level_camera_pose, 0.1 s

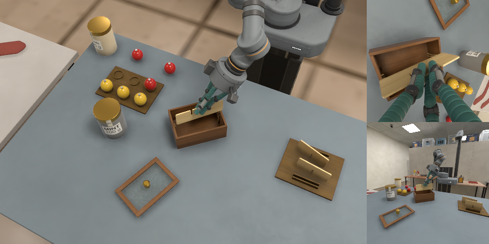R 5 993 641, -51 84 -18, -52 -47 -71, 8. Base. Camera 1142, -4 86 51, 100 5 0
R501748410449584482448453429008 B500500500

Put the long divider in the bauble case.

R499750412448584486443453432000
